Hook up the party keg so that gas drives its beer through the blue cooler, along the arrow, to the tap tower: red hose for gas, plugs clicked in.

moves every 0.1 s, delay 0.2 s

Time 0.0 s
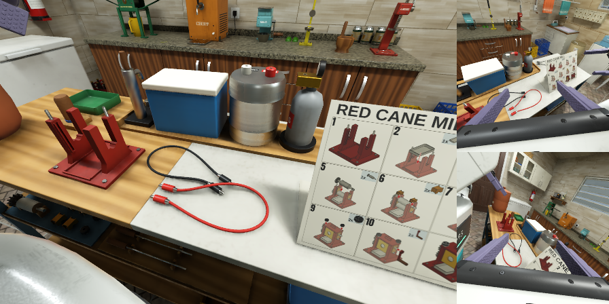C539 R551512277441520578573473563128e625562203 L459503301568555548568477430128e372528275 E530540

hold
R500498500 L500498500
R500492500e500492500 L500492500e500492500
R500484500e500484499 L500484500e500484502
R500478500e500478500 L500478500e500478500
R500475500e501474502 L500474500e499474494
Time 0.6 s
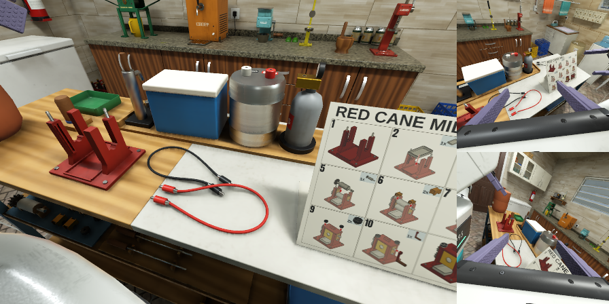C539 R551512277441520578573473563128e625562203 L459503301568555548568477430128e372528275 E530540

R500475500e501475502 L500475500e499475494
R500477500e500478501 L500478500e500478498
R500479500e500479500 L500479500e500479502
R500480500e500480499 L500479500e500480502
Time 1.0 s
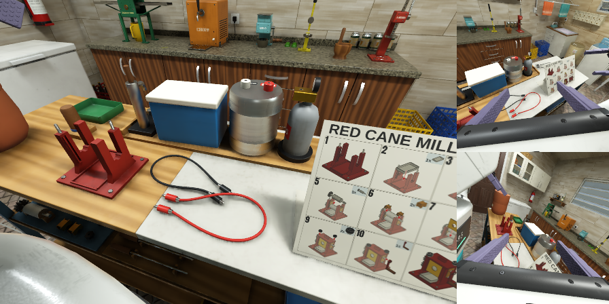C539 R551511277441520578573473563128e626561204 L459502301568555548568477430128e372527273 E530540

R500480500e500480499 L500480500e500480501
R500480500e500480500 L500480500e500480500
R500483500e499483499 L500483500e500483503
R500489500e498489497 L500489500e501489508
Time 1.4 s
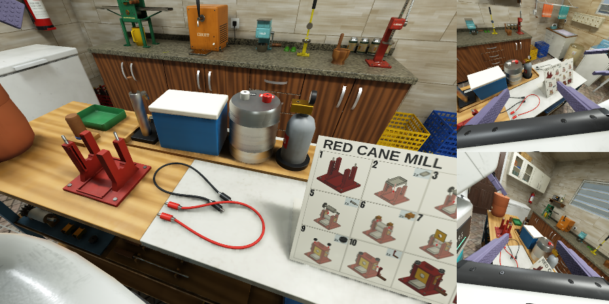C539 R551511277441520578573473563128e626561204 L459501301568555548568477430128e372527273 E530540

hold
hold
hold
hold
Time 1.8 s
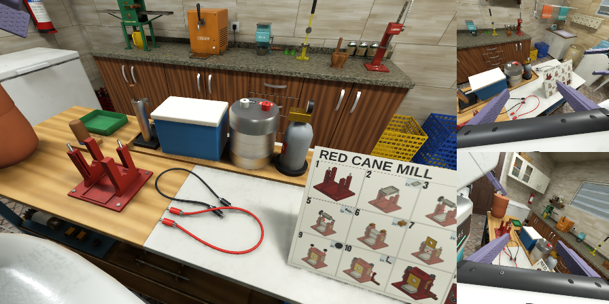C539 R551513277441520578573473563128e625563203 L459504301568555548568477430128e372529275 E530540

hold
E505502
E525512
E556526
E589542
